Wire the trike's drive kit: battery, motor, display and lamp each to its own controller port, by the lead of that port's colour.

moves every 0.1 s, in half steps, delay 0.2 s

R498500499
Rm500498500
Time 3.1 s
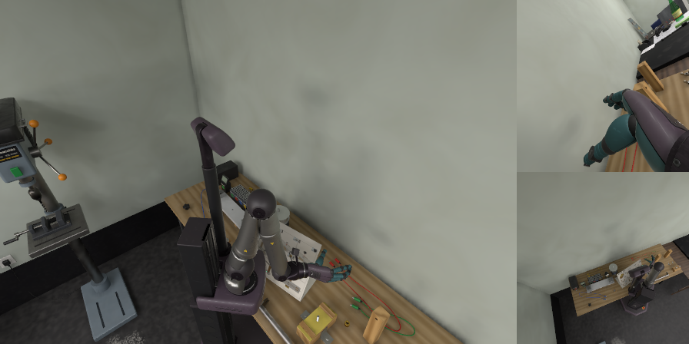C536 R570739420575513565566495425096t515488623i521606624m504606625r487607622l472604602e495652411

Ri498500500m500481499r500489501l500498501
Ri496500500m500456485r500458494l502476507
Ri495500500m502446462r502437467l506446496
Rm502461457r503451448l507440468
Ri498500500m502484470r502479458l505463455
Rl501490466
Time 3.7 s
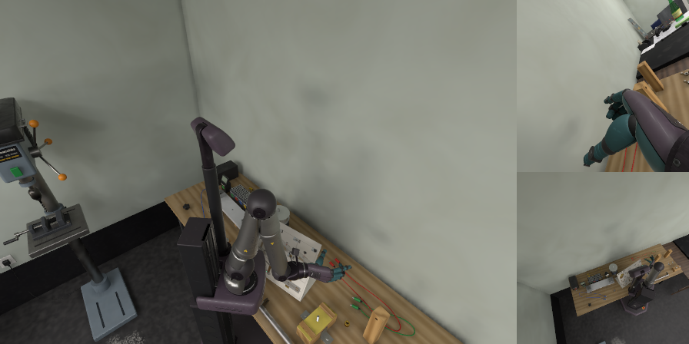C536 R570739420575513565566495425080t515488623i517606624m504560608r488560612l474575609e495652411

Rm500499494
Rm500500496r500500498l500502495
R498494499r500500498l500501497e500496500
R498482499r500500498l501500498e500484500
R498466499r500500498e500468500
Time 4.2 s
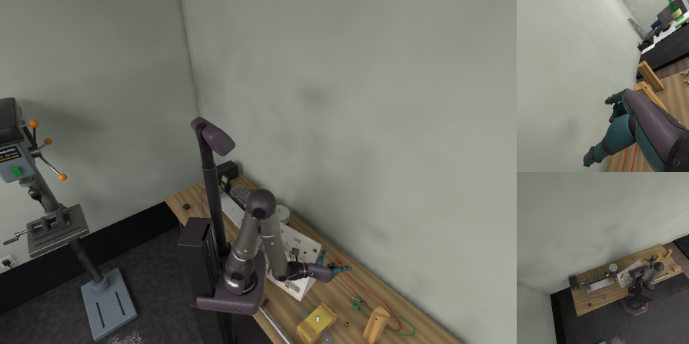C536 R570739420575513565566495425072t515488623i515605624m506544575r490539570l478538562e495652411

R498448499e491452500
R498434499e478440504
R498432499r500501499e479438503
R496436498e490440502
R499440497e498442499
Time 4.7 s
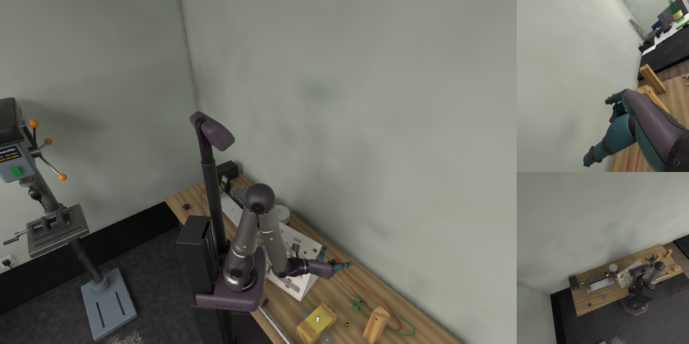C536 R570732420575513565566495425072t515488623i515606624m506544575r490539567l479539560e493645411

R499442497e503444499
R499442497e500444500
R498444499e503444499
R498446499e507446499
R498456499e527450496
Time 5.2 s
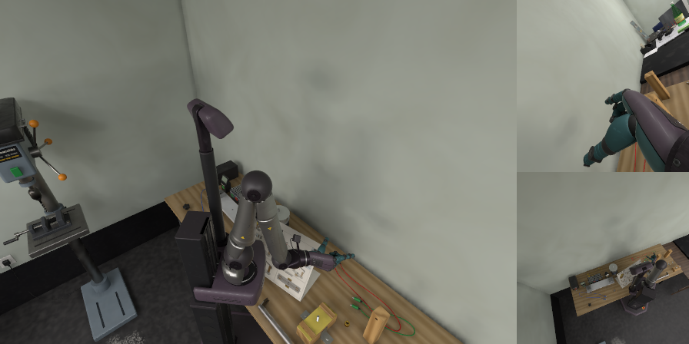C536 R570719420575513565566495425072t515488623i515606624m506544575r490540567l479539560e492633411

R498472499e526466497
R498486499
hold
hold
hold
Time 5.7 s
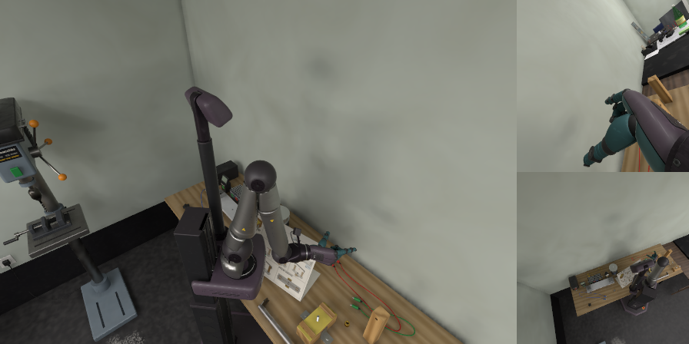C536 R570712420575513565566495425072t515488623i515606624m506544575r490540567l479539560e495624411

B498502503
B493507510
B487514519
B481522528
B475528537
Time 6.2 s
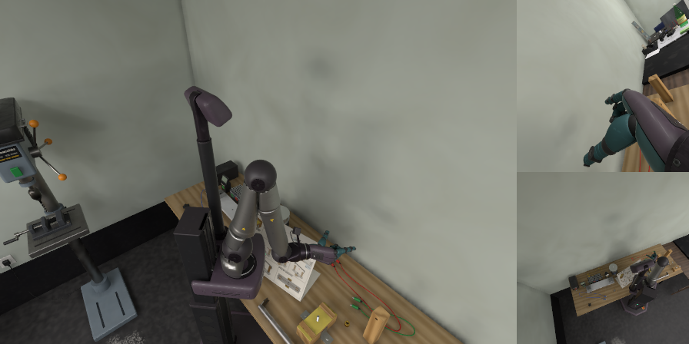C536 R570712422574513566567496426072t515488623i515606624m506544575r490540567l479539560e494624412

B469533544
B464537551
B460541557
B457544562
B454546566
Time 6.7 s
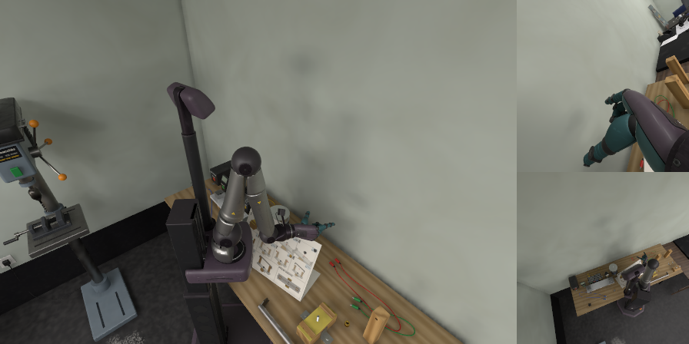C536 R554712456563513576577495437072t515488623i515606624m506544575r490540567l479539560e481624435

B452548569
B451549570
B451550569
B452549568
B454547566
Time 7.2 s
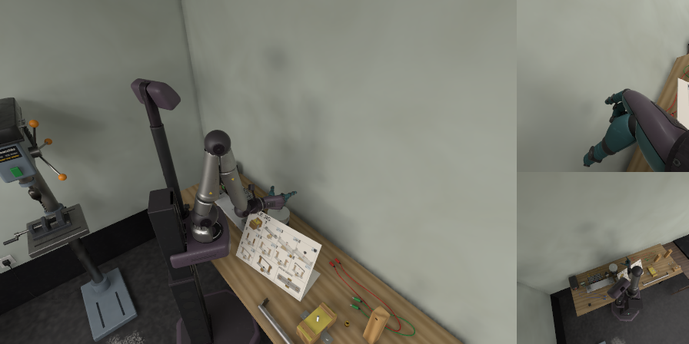C536 R522712501545513588589495455072t515488623i515606624m506544575r490540567l479539560e452624467

B457544563
B460541558
B464537552
B469533545
B475527537
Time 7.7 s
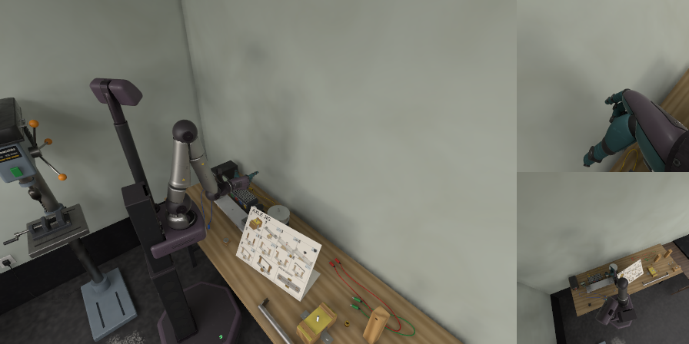C536 R471711545520513597598495481072t515488623i515606624m506544575r490540567l479539560e418624491

B480521529
B486515520
B493509511
hold
hold
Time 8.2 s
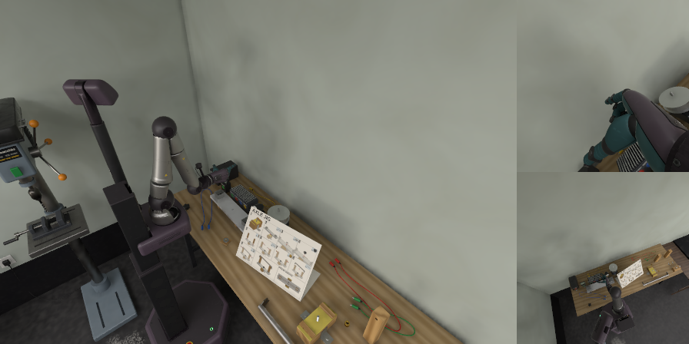C536 R444711560507513599600495493072t515488623i515606624m506544575r490540567l479539560e397624500

hold
hold
hold
R501512498496502500500t500510502i500490502
R503528499491506500500t500512502i500489502
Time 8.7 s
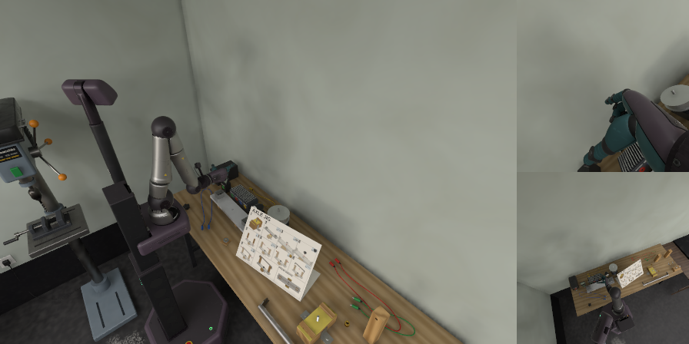C536 R442711561506513599600495494072t515488623i515606624m506544575r490540567l479539560e396624501

R505556503483512503500t500513501i500487500
R507582508476518504500t500509497i500489493
R510606512469522504500t500509492i500489488
R512620513463524506500t500511485i501489484
R512628513462526508500t501510485i501490489
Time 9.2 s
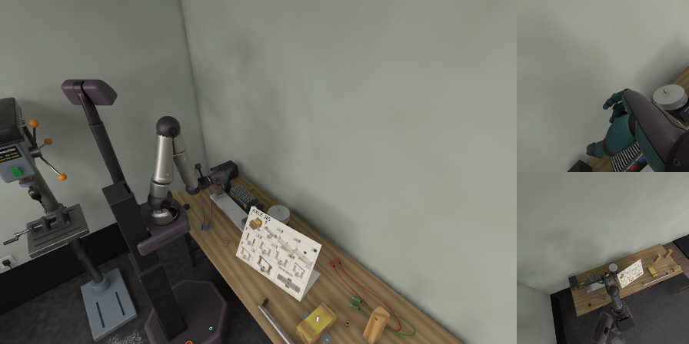C536 R443719561511521597599496489048t515503624i515588624m506544575r490540567l479539560e401627507

R511630514462528510500t501511490i501490495
R508630515463528511500t501511496i501491499
R505626516463530511500t501509498
R503618517467530513500t500502499
R503606517471530513500
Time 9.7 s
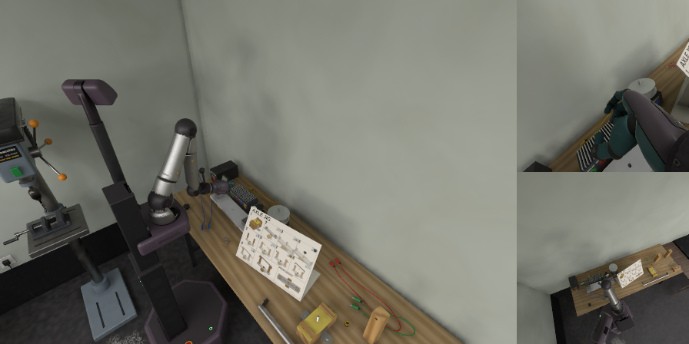C536 R446746565526545585596496473021t517521607i517570608m506544575r490540567l479539560e412640528

R500582513478524509500t500499500i500499500
R500558509485518508500t501503500e495536542
R498534504491510504500t500501500i500497499r500500499
Rt500507498i501492497m500500497r500500497l500501498
Rt500502499i500498499m500500499r500500499l500501500
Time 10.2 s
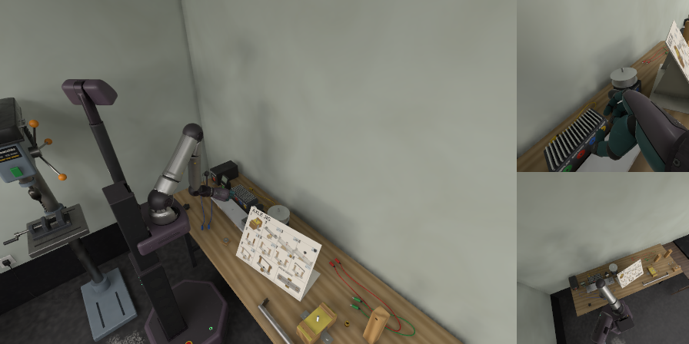C536 R447766568537562570590496456016t517524606i517567608m506544574r490540567l479539560e413652542

Rt500501501i499503501m500500501r500500501
Rt500498501l500500501
hold
hold
hold
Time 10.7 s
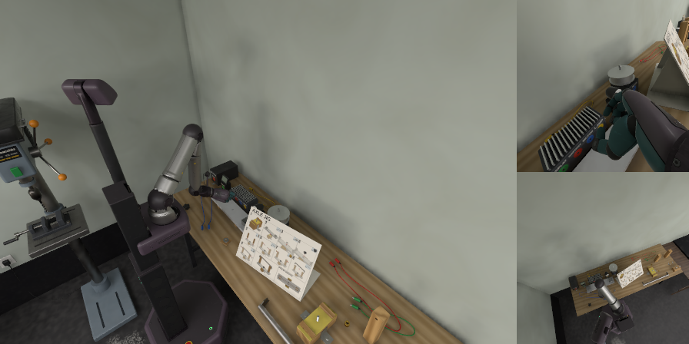C536 R447769568537563568589496455012t517528606i517566607m506544574r490540566l479540560e413653544

R501496494
hold
hold
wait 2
R502506501496504503500
R507514504493508505500
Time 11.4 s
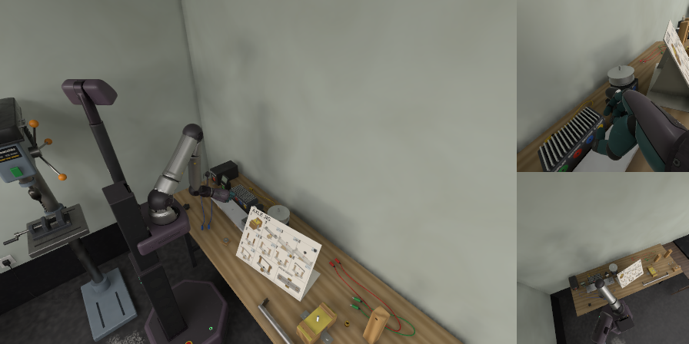C536 R447768567537564568589496455014t517527606i517567608m506544574r490540566l479539560e413653544

R513530511484514510500
R519542516479520516500
R525554521472526520500
R528562525470528523500
R529566528471528526500
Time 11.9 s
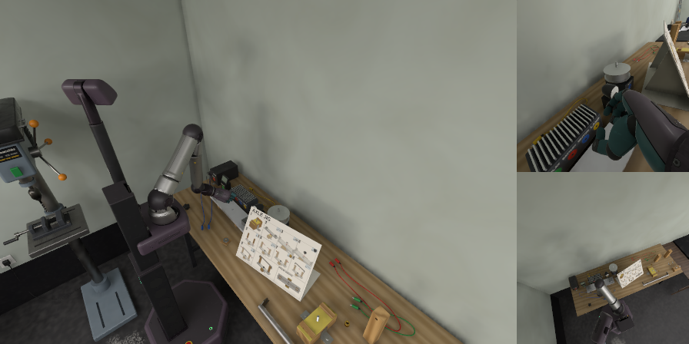C536 R450774569539571558585497448014t517527606i517567608m506544574r490540566l479539560e413653544

R529566528472528529500
R528566525471530530500
R528566525473528531500
R529566523472528533500
R525568521475526532500
